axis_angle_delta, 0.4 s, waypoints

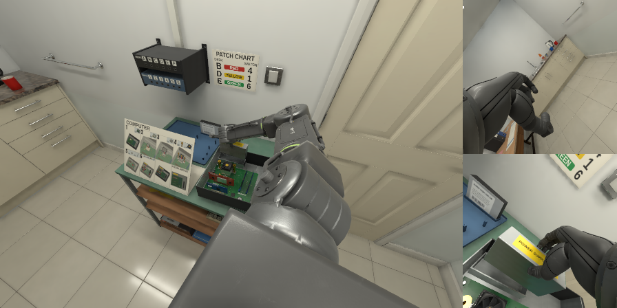R 414 -658 169, 6 -17 -98, 12 -98 18, 34, tips 12 15 105, 17 62 105, 3 62 105, -11 62 102, -23 72 93. L 530 299 378, 41 8 -91, -90 15 -40, 28, tips 13 -11 91, 13 -67 92, 5 -36 62, -8 -34 55, -18 -33 50. Base. Head -60 46. Camera 94 -72 774, 35 -60 -72, -87 -50 0

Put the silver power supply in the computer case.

right position: 0.5 0.0 -3.6; rotation: 0.12 -0.64 0.76 4.9; gripper: 2.0; thumb: 0.2 4.0 -1.7; index: 0.0 -2.2 -0.7; middle: 0.1 -1.3 -0.5; ring: 0.1 -0.6 -0.1; little: 0.0 0.1 0.0
left position: 0.0 0.0 0.0; rotation: -0.04 0.99 0.16 0.1; gripper: 2.9; thumb: -0.1 0.1 0.0; index: 0.0 0.0 0.0; middle: 0.0 0.0 0.0; little: 0.0 0.0 0.0
head: 0.1 0.0
